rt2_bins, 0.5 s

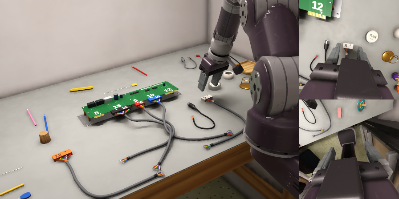R 336 -98 273, 0 0 -100, 0 -100 0, 94. L 595 51 65, 33 8 -94, 24 -97 0, 54. Base. Camera -337 560 585, 84 -25 -48, -32 -94 -7

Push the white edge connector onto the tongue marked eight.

0 128 128 128 128 128 128 0 127 128 115 129 127 128 109 128 128 128
